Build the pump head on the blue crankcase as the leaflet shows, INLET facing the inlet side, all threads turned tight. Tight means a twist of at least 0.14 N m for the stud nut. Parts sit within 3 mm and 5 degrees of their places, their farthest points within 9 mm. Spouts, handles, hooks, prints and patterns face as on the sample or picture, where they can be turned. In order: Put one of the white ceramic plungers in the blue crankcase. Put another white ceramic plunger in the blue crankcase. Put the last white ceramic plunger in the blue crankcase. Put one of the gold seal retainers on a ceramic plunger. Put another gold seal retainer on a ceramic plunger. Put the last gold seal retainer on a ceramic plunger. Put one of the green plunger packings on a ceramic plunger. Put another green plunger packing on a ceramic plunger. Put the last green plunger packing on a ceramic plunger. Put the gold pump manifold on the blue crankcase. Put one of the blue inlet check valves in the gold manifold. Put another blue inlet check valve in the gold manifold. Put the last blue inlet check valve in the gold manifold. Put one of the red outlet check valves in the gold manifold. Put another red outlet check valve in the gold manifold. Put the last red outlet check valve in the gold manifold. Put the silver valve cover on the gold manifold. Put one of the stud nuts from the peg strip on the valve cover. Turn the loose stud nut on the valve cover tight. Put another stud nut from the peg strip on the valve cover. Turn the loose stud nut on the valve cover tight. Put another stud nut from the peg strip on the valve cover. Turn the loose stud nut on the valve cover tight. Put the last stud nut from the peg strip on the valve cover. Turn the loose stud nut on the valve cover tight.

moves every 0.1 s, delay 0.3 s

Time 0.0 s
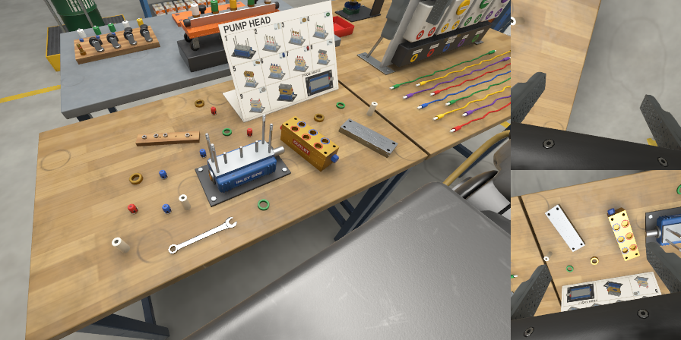C553 R568546361499600500413499450110e599477306 L371567270500600500413500450110e367489208 E470553

hold
R500497500 L500497500
R500490500e500491500 L500490500e500491500
R500481500e500482500 L500481500e500482500
R500475499e499476499 L500475500e501476500
R500474499e498476499 L500475499e501476500
R500475500e499477499 L500476499e501477500
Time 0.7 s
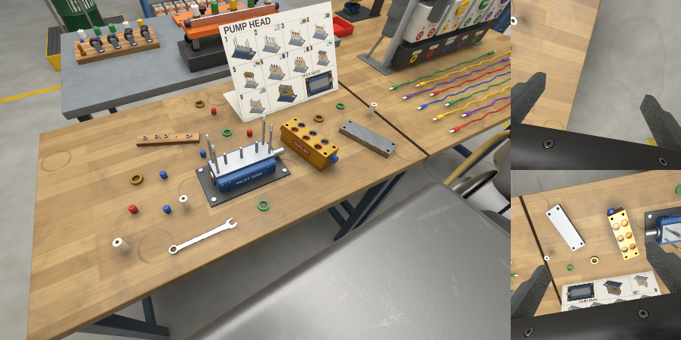C553 R568546361499600500413499450110e599478306 L371566270500600500413500450110e368490208 E470553

R500480501e501479501 L500480500e499479500
R500488500e504484502 L500487501e498484501
hold
hold
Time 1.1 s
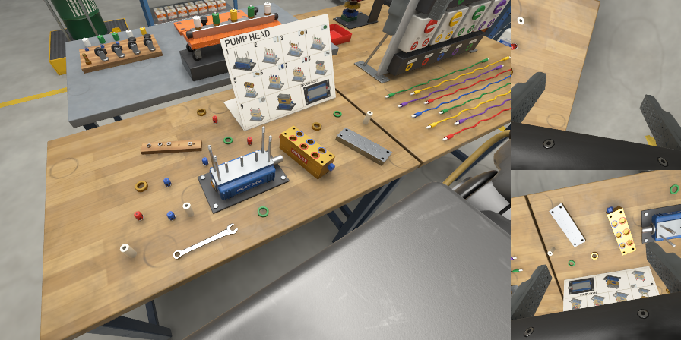C553 R568544361499600500413499450110e598478306 L371565270500600500413500450110e368489208 E470553

hold
hold
hold
B500500499
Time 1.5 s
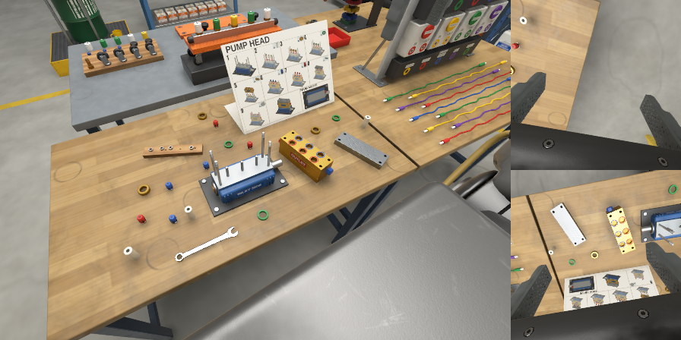C553 R568547361499600500413499450110e599478306 L371567270500600500413500450110e367489208 E470553

B500500491
B500500476
R502500500 B500500459
L502499501 B500500446
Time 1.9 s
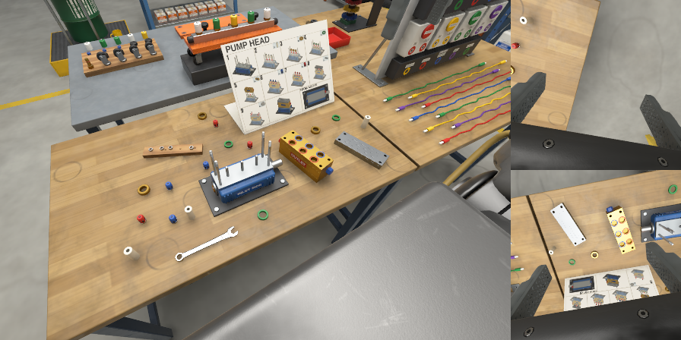C553 R568546361499600500413499450110e599477306 L371567270500600500413500450110e367489208 E470553

L503499502 B500500438
R502500500 B500500433
B500500435
B500500441
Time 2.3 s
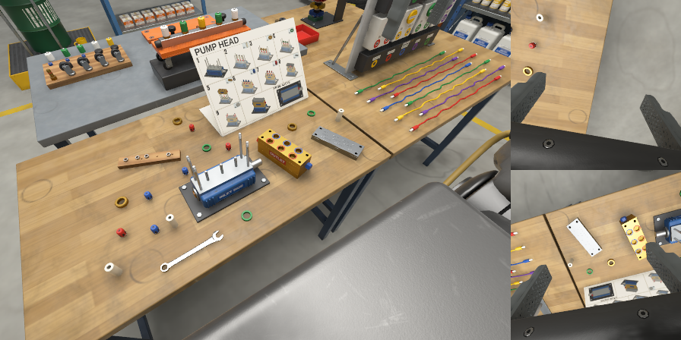C553 R569546361500600500413499450110e597477308 L371567270500600500413500450110e368489204 E470553

B500500452
B500500465
L499500499 B500500482
R498500500
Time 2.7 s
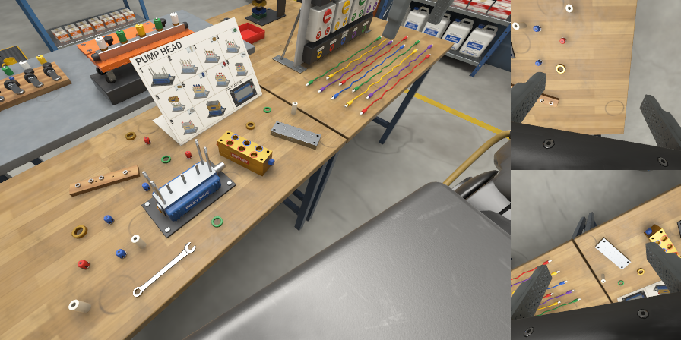C553 R569546361499600500413499450110e597477307 L371567270500600500413500450110e367489206 E470553

R497500500 L498500498
hold
L500500499
hold
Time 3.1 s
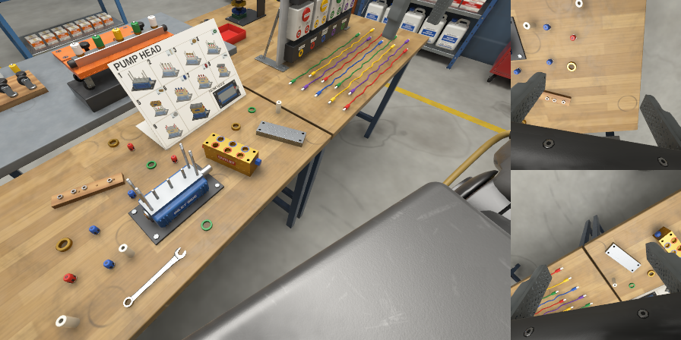C553 R569546361499600500413499450110e599478306 L371567270500600500413500450110e367489208 E470553

R501500500
hold
hold
E503501
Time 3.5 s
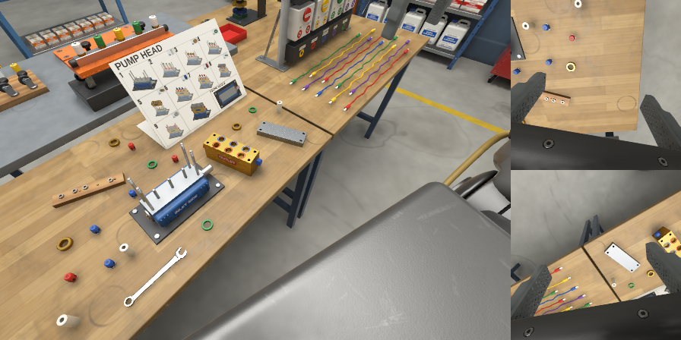C553 R568546361499600500413499450110e599478306 L371567270500600500413500450110e367489208 E470553

E521505
E552511
E583518
E603522
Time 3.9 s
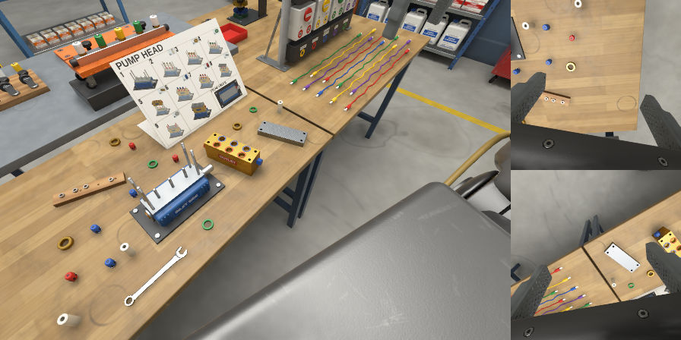C553 R570546361499600500413499451110e600477305 L371567271500600500413500451110e367489209 E470553

E602523
E580518
hold
hold
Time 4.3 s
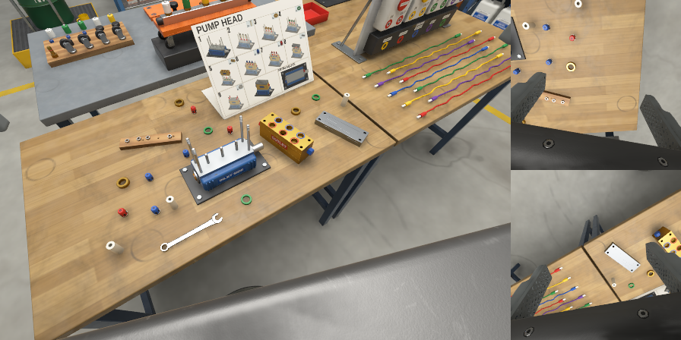C558 R611545330499600500401499483110e620476268 L393565313500600500401500483110e368487256 E490557

hold
hold
hold
hold
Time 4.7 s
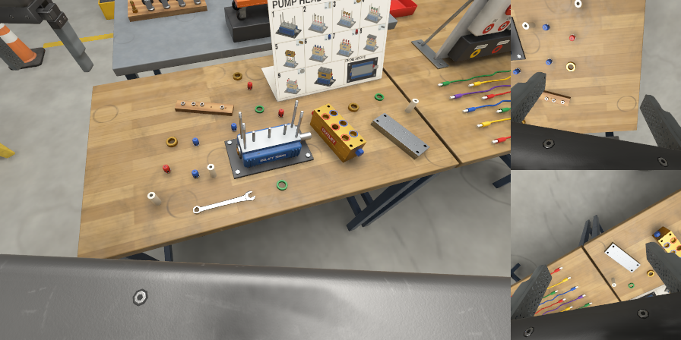C560 R630544305499600500400499505110e626475242 L414564334500600500400500504110e377486284 E503560

hold
L501503498500503500500
L503507496500506500500
L505516492500511500500
L508526489500516500500
L510537485500522500500
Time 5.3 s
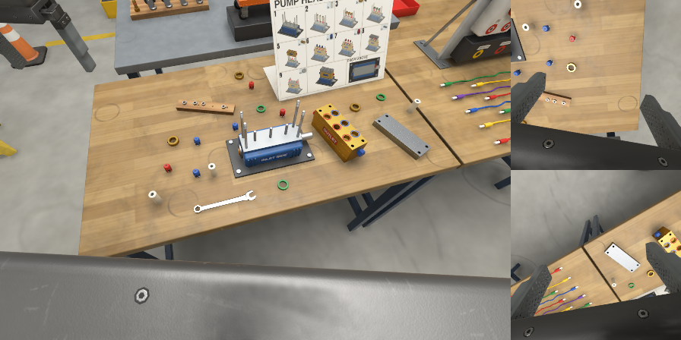C560 R630544304499600500400499505110e626475241 L415565334500600500400500508110e377486285 E503560

L512545482500526500460
L513551481500528500460e491529519
L514553480500529499460e492535523
L514555480500530499460
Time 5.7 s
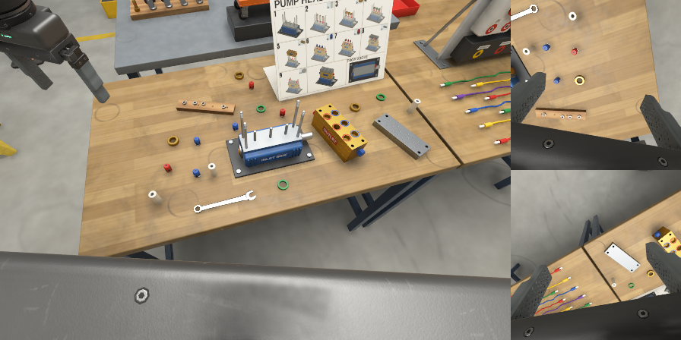C560 R630544304499600500400499505110e626475241 L418577329500600500405500532110e375491287 E503560

L514555480500529500460e501537528
L514555480500529500468e503541529
L513554481500528500500
L511549483500525500500
